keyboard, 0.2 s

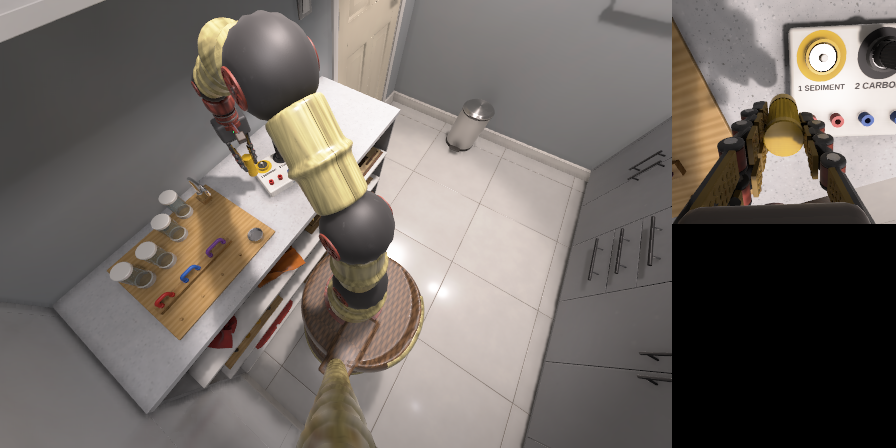R -308 637 568, 0 100 -1, 79 0 61, 30. Base. Camera 795, 0 89 45, 100 0 0

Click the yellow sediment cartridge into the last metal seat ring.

> d7 f1 w41 x8
